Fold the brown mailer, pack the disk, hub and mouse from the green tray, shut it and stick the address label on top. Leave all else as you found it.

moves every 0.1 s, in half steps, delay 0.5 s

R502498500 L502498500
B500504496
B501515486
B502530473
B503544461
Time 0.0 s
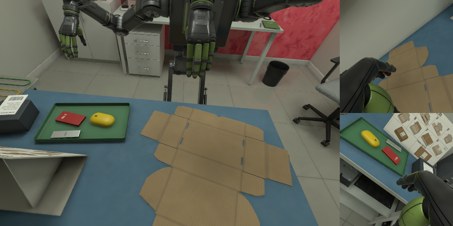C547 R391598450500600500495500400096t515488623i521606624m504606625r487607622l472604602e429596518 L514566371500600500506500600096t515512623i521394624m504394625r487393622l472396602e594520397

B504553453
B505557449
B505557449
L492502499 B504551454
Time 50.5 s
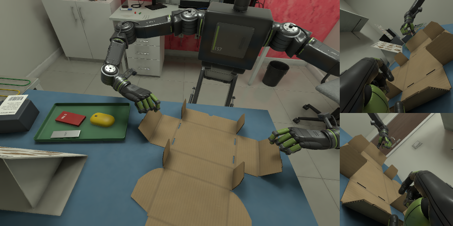C547 R481621368540582459574445462026t516519606i516577608m506543574r490540566l478539559e446584467 L591622331443582494582555484025t516481606i516424607m506457574r490460566l479461560e681585386

hold
R514500498496500485500 L487498506502500514500
R523492495490500474500e506536501 L479490509504500527500e497534506
R527492494488500474500e508544501 L474490510506500527500e493540503
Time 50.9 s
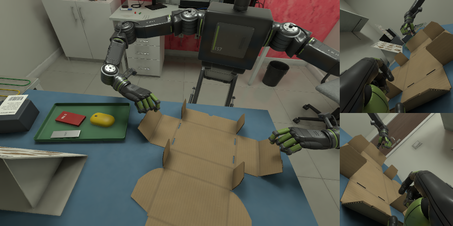C547 R481621368540582459574445462028t516517606i516577608m506543574r490540566l478539559e446584467 L591622331443582493582555484027t516483607i516424607m506457574r490460566l479461560e681585387

R531496492491498480500e508540497 L468494512505502521500e490538501
R542502488499496492500e510530487 L460502514505504509500e484532496
R549510485506496501500e509522481 L453510518505504495500e479522489
R549516485509498509500t503495501e507514479 L453516516502502486500t500504500e480512487
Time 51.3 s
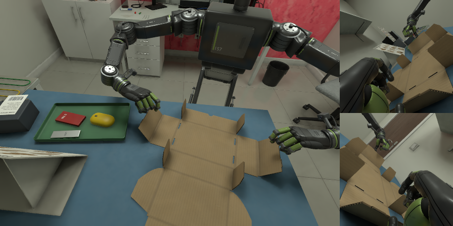C547 R483619368547577456569437464028t516517607i516577608m506543574r490540566l478539559e447587467 L589620332436576494576563485028t516483607i516424607m506457574r490460566l479461560e681588387

R540508488510498514500e507506481 L460508512498502484500t500503500e484506488
R525498495t501499500 L478500511t500501500
L493498507499500496500
Rt499501500
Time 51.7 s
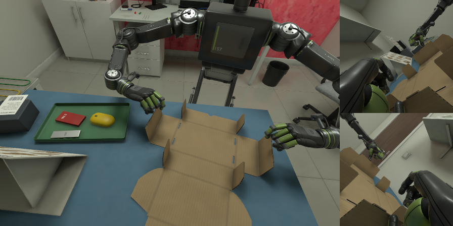C547 R490619365552573456566432466028t517517607i516577608m506543574r490540566l478539559e448593465 L582619335431573498572568486027t516482607i516424607m506457574r490460566l479461560e678593386

hold
R498500502501500504500t499502499 L504500501500500498500t501499499
R477506509509504520500t499502499 L525506493497498479500
R453514518519508535500 L549512483493494461500
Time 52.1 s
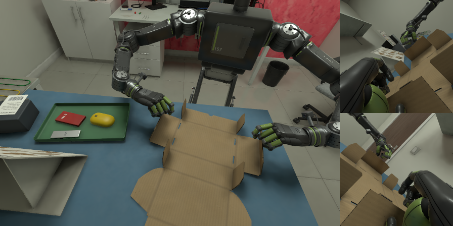C547 R495620363548578460570438464030t518515607i516577608m506543574r490540566l478539559e449594462 L577621336438578498577561484029t516484607i516424607m506457574r490460566l479461560e676594385

R442522522524508542500 L560518478491492452500t500499499
R442524522524508544500 L557522480491492450500
R449498515524508544500t499501500 L549498481493490452500
R468470512523508540500t500501500i500499500 L530468488496488455500t500501500
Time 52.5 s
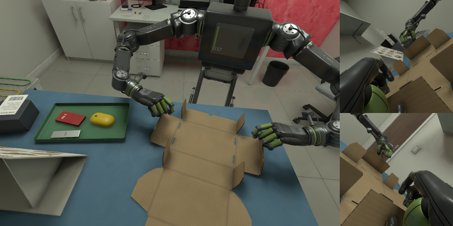C547 R493621364543582462573444461028t517517607i516577608m506543574r490540566l478539559e449592463 L579622335443582497581556484028t516483607i516424607m506457574r490460566l479461560e676592384

R508466517514504528500t500503500i500497499m500500499l501500500 L488448512506478456500e477442477
R545476523503498519500i500497500m499500500 L446442537514468458500
R561482525498492514500t500504499i500496499m500500499r500501499e497480506 L426438548516462458500
R563484525496492512500t500501500i500498500m500500501r500501500 L420440549516460460500
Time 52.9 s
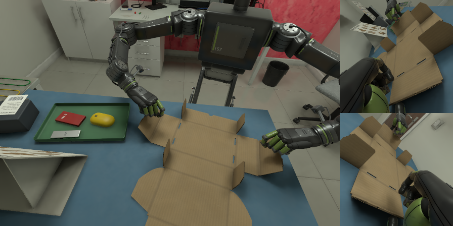C547 R481626369516595474582473450028t516517606i516577608m506543574r490540566l478539559e447585464 L591626331472596490596526487027t516482606i516424607m506457574r490460566l479461560e678585384

R563482525497492510500t501503500i501496499m500500499r500500499l500500499 L416450549516462460500
R565482525499492510500t501501500i500499500m500500501r500500501l500499500 L414464550518466458500e370440459
R565484525498492512500t501503499i501495499m500500499r500500499 L409482556518470458500e357448469
R565488527498492512500t500501500i500500501m500500501r500500501l500500501 L405496559518476458500e349462482
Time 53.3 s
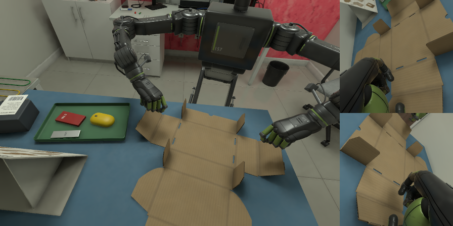C547 R486620373495598482585494448023t516521606i516573607m506543574r490540566l479539559e446577463 L585614336510599496599490509027t516483606i516424607m506457574r490460566l479461560e668570376

R564494531496492512500t500503500i500497500m500500499r500500499l500501500 L402506561518478458500e337478495
R562502535496492512500t500501501i500500501m500500501r500500501 L405516555516480460500e337498509
R559510539498492512500t500502499i500496499m500500499r500500499 L419546543515482464500e356520520
R553514538499492510500t500500501i500501500m500500501r500500501l501500500 L441566528514486474500e388540520
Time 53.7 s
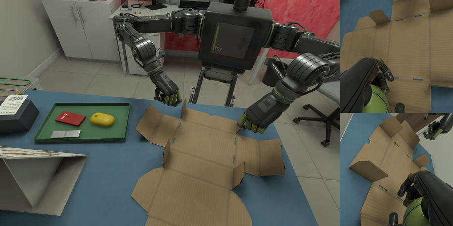C547 R499617378488597479588501453019t517523606i517570607m506543574r490540566l479539559e447574461 L568606348539591515586458530027t516483606i516424607m506457574r490460566l479461560e642558368

R533508523t500499500 L472548514508492487500
R515500508500498502500
hold
hold
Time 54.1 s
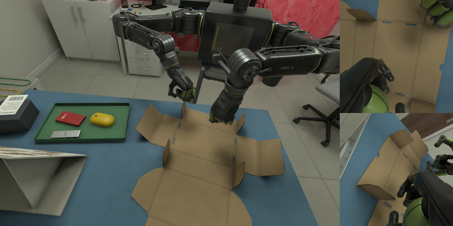C547 R512618385480595477591508458015t517525606i517568607m506543574r490540566l478540559e448572457 L548611360561572533563431534027t516483606i516424607m506457574r490460566l479461560e608557369

hold
hold
L502500500
L502500498
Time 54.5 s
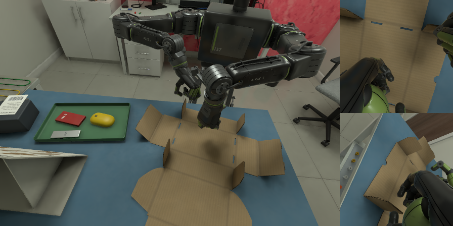C547 R516619388478595476591511460017t517525606i517569607m506543575r490540566l479540559e448572456 L544617361564567538558426534027t516483606i516424607m506457574r490460566l479461560e601561371

L504498499
hold
hold
L502498502
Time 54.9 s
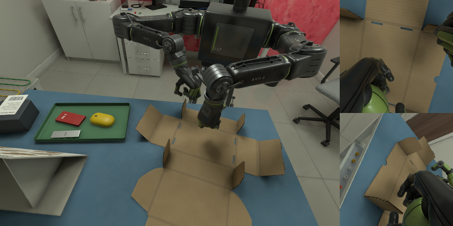C547 R516619388479595476591510460017t517525606i517569607m506543575r490540566l479540559e448573456 L544617361564567538558426534027t516483606i516424607m506457574r490460566l479461560e601561371

Lt500500501i500499502m500500501
Lt501504508i500493510m500499511r500501505l500501501
Lt502513515i502482516m498488532r499499525l501503513
Lt498523515i503477514m498459547r497473550l499491537
Lt499523508i504483507m498446538r497440548l494458546
Li504494501m500456517r499442527l492436527
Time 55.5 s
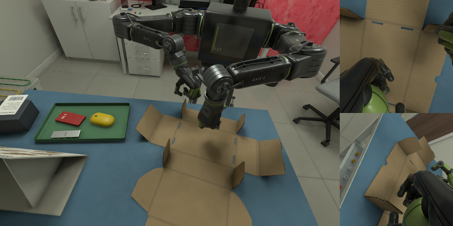C547 R516619388479595476591510460017t517525606i517569607m506543575r490540566l479540559e448573456 L544617361564567538558426534028t516483607i516423608m506457574r490460566l479461560e601561371

Lt499506500i502497499m500473502r500466506
Lt499503500r501485498l499473493
Lr500491499l500491496
Ll500495498
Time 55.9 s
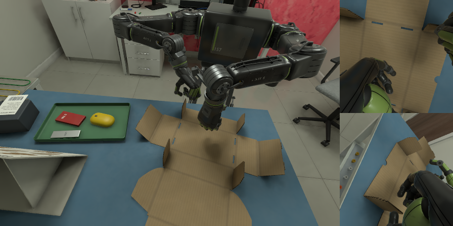C547 R516619388479595476591510460017t517525606i517569607m506543575r490540566l479540559e448573456 L544617361564567538558426534080t516505624i519398625m504421623r488435617l478451599e601561371

Lm500499500
hold
hold
hold
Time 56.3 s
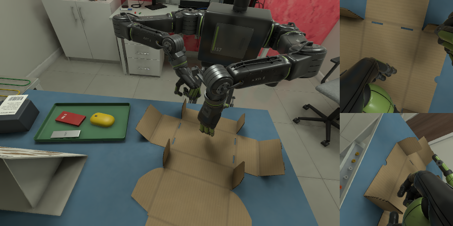C547 R516619388479595476591510460017t517525606i517569607m506543575r490540566l479540559e448573456 L544617361564567538558426534096t515511623i521398625m504395626r488396622l472397603e601561371

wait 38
R502516500 L504528503
R504532501t500505500i500496500 L504556503
R504538501 L504554501
R502536502t501504500i501496500 L502534500
R502520502i501496500 L502514502
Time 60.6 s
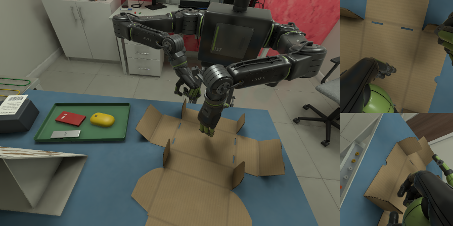C547 R516619388479595476591510460017t517525606i517569607m506543575r490540566l479540559e448573456 L544617361564567538558426534096t515512623i521396625m504394626r488393622l472397603e601561371

R502506502t500501500i500496500 L504510503500500498500i500496499m500496499r500498499
Rt500502500i500496500 L506510503i501494498m501494499
Rt500503500i500496500 Li501493498r500497498
Rt500503500i500495500 Li501492497m500493499r500497499
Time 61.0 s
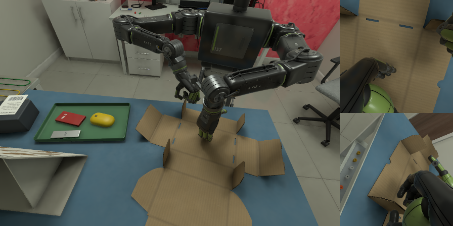C547 R516625388479595476591511460012t517528606i517566607m506543575r490540566l479540559e448575456 L544626361564567538558426534096t515512623i521396625m504394626r488393622l472397603e601566370

Rt500503500i501495500 Li501491497m500492499r500497499
Rt500503500i501495500 Lm500492499r500497499
Rt500503500i501495500 Li501490496m500491499
Rt500503500i500495500 Li501489496m500490498r499497499
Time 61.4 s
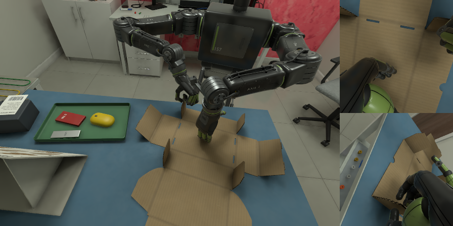C547 R516628388479595476591511460007t517530606i518562607m506543575r490540566l479540559e448577456 L544627361563568537558427535096t515512623i520399626m504398626r488395622l472397603e601567370

R501496496t500499500i500499500 Li501489496
R495486479502500500500t500502498i500498498m500500499r500500499 Li501488495m500490498r499497500
R489476462504500503500t501506496i501495496m500500497r500500497l500500497e508482475 Li501488495m500489498
R487476452506500503500t501511494i502490494e511482467 Li501488495
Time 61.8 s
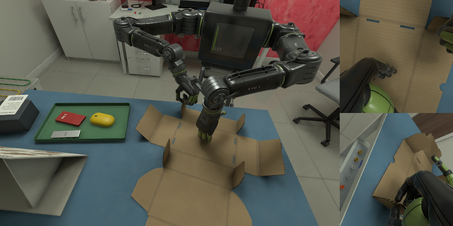C547 R516628388479595476591511460000t517534606i519556608m506543575r490540566l479540559e448577456 L544627361563568537559427535096t515512623i521398626m504397626r488394621l472397603e601567370

R483482447t501510495m500500497r500500497e513490467 Li501488495m500489498
R482490445504500503500m500500497r500500497l501500498e513496467
R482498445504500503500m500500497l501501498e515496464 Lr500501500
R482510445504502503500m500500497r500500497l501501498
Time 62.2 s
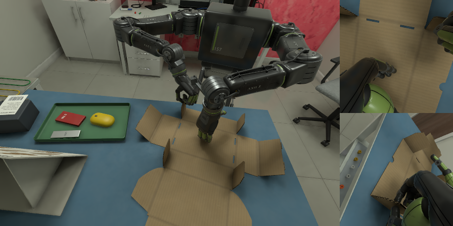C547 R515626385478595477591511460000t518536606i519553607m506543574r490540566l479540559e449575453 L544626361563568537559427535096t515512623i521397625m504396625r487392621l472397603e601566370

R482520445505502505500m500500497r500500497l500500498 Lr501502500
R483530449
R486534458504500503500i501492496m500500497r500501497l500500498 L507516505502502498500m500492499
R492526475 L515522508492504515500
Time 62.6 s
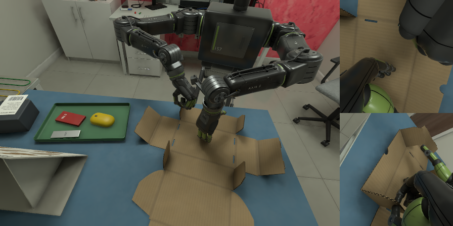C547 R512623375477595480591514461000t518537605i519552607m506543570r490540562l479540556e452573446 L544626361562569537559428536096t515512623i521393624m504393625r487391621l472397603e601566370

L525526512483510532500i502492496
Rt501511495i499493497m500500497r500501499l500501499 L529526508483524536500i502491496m500490499
L528526502488536529500
L518522501496526516500i500502501m500489499
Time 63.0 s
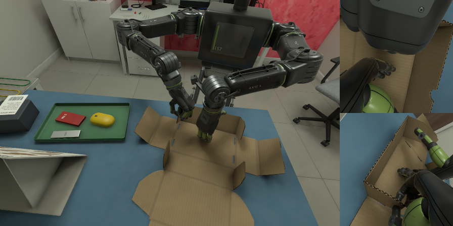C547 R508626365476596483591516461000t517536605i520551606m506544567r490540559l479540554e455575440 L544626361562569537559428536096t515512623i521393624m504393625r488393621l472397603e601566370

Rm500501499r499501499l500501499 L510518501501510504500t502493503i499504502
Lt501490504i499504502
Lt500488504i499503501m501489498
Lt500487505
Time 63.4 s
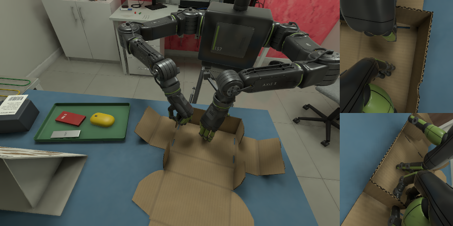C547 R508628362476596484591517461000t518536605i522551605m506544564r490541557l478541552e456576438 L547629361547586520579449535096t514517621i522389622m504395625r488393621l472397603e621566366

L504516503503498496500t500486505m501489497
R498506500 L494510501509488481500t500485505e457492506
R500502502 L484504500515478468500t502485505e424496511
Rt502512494r500501500 L482500499518478460500t501493502e409506517
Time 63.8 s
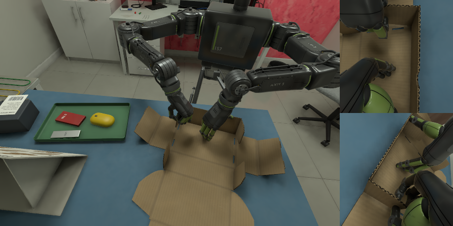C547 R507628362476596484591517461000t518536605i521551605m506545563r490542556l478542551e456576438 L548629360544588515583453529096t515519620i522393624m503395626r488393621l472397603e622566366

R498506500 L486500500519482464500t500504498e412510520
R493512493500498502500 L493504503511490477500t500508497m499488498
R492518489500496502500 L503506505505498491500t500507498
R494524487500496502500 Lm500487498
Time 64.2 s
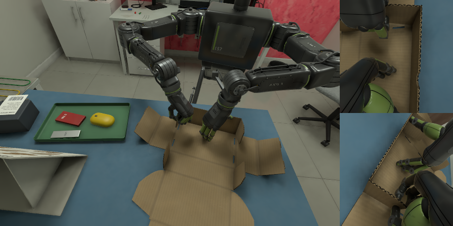C547 R508628362475596484591517461000t518536605i521551606m506546563r490542556l478542551e456576438 L548629361548586519580448531096t514512623i521397625m504394625r488393621l472397603e619565366

R496524487500496500500
R497516493 Lm500487499
hold
hold
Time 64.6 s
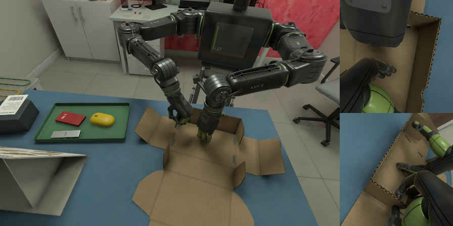C547 R506629361475596484591517462000t518536606i521551606m506546563r490543556l478542551e457577438 L544627361562571534562429535096t515510623i521397625m504395625r488393621l472397603e603565369

hold
hold
hold
hold
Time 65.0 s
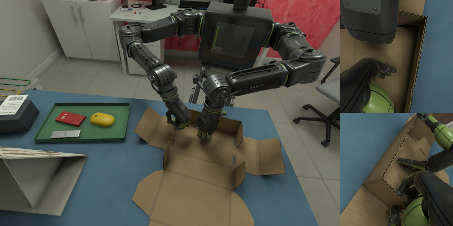C547 R505632359476596484592517464000t519536606i521551606m506546563r490543556l478542551e458578437 L544627360562571534562430534096t515512623i521396625m504394625r488393621l472397603e603565369

hold
Lm500486497
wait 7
Lm500485497
hold
hold
hold
hold
Lm501485496
hold
hold
hold
Lm500485497
hold
hold
hold
hold
hold
Ri500494498
hold
hold
Lm499485497
hold
hold
hold
R500508502 L509516507494492511500
R500508500 L514520512486488526500
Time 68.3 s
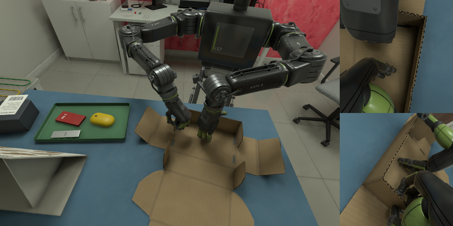C547 R505632359476596484592517464000t519536606i521551607m506546563r490543556l478542551e458578437 L544626361562571534562430534096t515512623i521396625m504394625r488393621l472397603e603565369

L522520513483498532500m500482497
L521520509486512528500
R500506502 L516518500493524517500
L511516495499530506500m500482496
L507514495502522500500
Lm500481495
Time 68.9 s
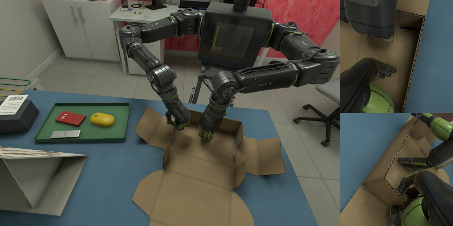C547 R505632359476596484592517464000t519536606i521551607m506546563r490543556l478542551e458578436 L545628362550581530569442543096t515512623i521396625m504396625r488393621l472397603e611564367

hold
Lt498500500
Lm500480495
hold
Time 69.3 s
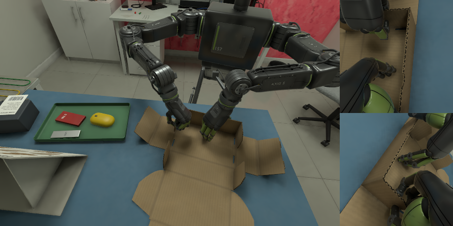C547 R506632358476596484592517464000t519536606i521551607m506546563r490543556l478542551e458578436 L548630361542589516583455532096t516512623i521396625m504395626r488393621l472397603e623565366

Rt501508496i499496498 Lt498498500m500480494
R500504502498498502500t500501500i500499500 Lt497498500m500479494
R500502500495498503500t500498500i500502500
R500502500495500503500t500496500i501504500 Lt498499500
R500500500496500501500t500492499i501512500m500500502r500499501l500499501
R500498500496498501500t498488500i499516501m500498507r500500503l501497503 Lm500478494
R496496485493498503500t498491501i498513501m500498508r500499504l501497504
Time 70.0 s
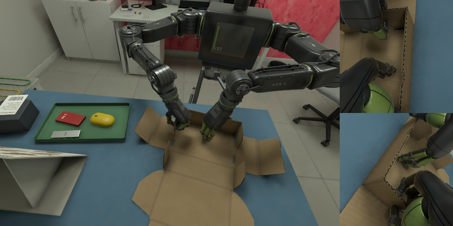C547 R505632358476596484592517464000t519536606i520551607m506546563r490543556l478542551e458578436 L548630361542589516583455532096t516512623i521396625m504395626r488393621l472397603e623566366

R486492456489498505500t498498501m500499507r500498507l501499505
R479490432487498504500i497502500m500500505l500500503e521494469 Lm500482495
R479490424487498504500m500500503r500499505l500500502 Lt498498500
R479488422485498506500r500500502l500500502 Lt498497500m500484496
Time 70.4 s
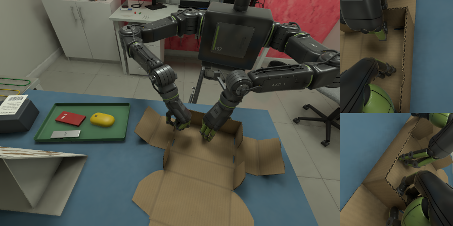C547 R505632358474595480592517464009t519529606i522559607m506546564r490542557l478542551e457578437 L548630361542589516583455532096t515512623i521396625m504394625r488393621l472397603e623566366

R477490424485498506500r500500502 Lt498496500m500485496
R477490424485498506500t501505499i500495500l501500502
R479488424485496506500 Lm500486497
R481488437487498504500i500495500 Lm500487497
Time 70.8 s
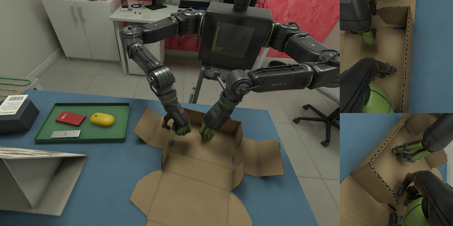C547 R502631350472593474592517464017t517524607i519569608m506544572r490540563l478539556e460578434 L548630361542590515584456532096t515512623i521396625m504390624r488393621l472397603e623566366

R489494466t500502500i500495500l500500501
R497498492498500502500i501495500 Lm500488498
Rt500502500i501495500
Rt500503500i501495500 Lm500489498
